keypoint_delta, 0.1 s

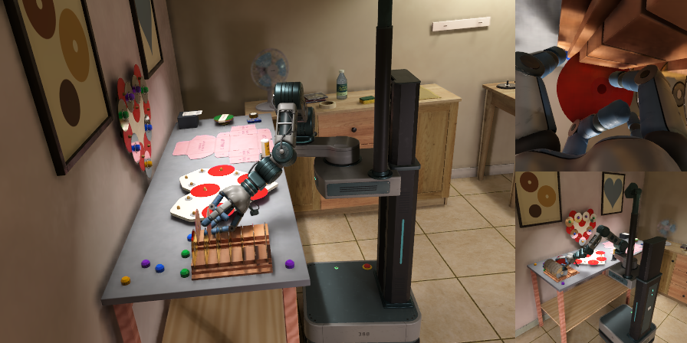R -221 726 1225, -79 50 -36, 3 -56 -83, 130, tips 0 -75 157, 29 0 157, 0 74 157, 24 0 98. Base. Camera 793, -4 41 91, 100 9 0

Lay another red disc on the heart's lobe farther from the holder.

R495504500500498497499503504t500500500i500500500m500500500r500500500 B500500500
